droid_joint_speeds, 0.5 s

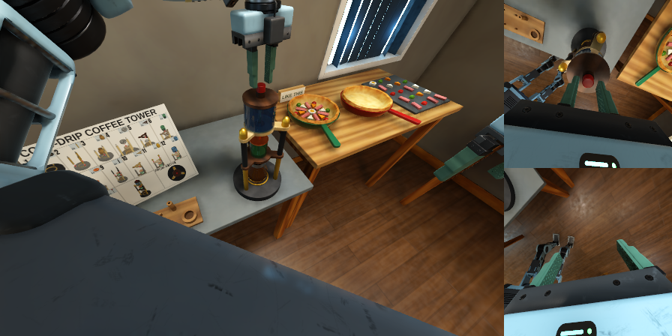R joints 125 54 -87 101 -79 102 -155, 484 -300 1102, 0 0 -100, 39 -92 0, 102. L joints 138 24 -99 73 115 -99 104, 549 147 1178, -2 -2 -100, 82 -58 0, 32. Torso joints 450. Base. Head 20 52. Camera 159 26 1358, 58 21 -78, 34 -94 0

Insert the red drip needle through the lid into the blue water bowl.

[0.00, 0.00, 0.00, 0.00, 0.00, 0.00, 0.00, 0.08, 0.14, 0.37, -0.05, 0.11, 0.00, -0.14, -0.24, 0.34, 0.000, 0.000, 0.000, 0.000, 0.00, 0.00]
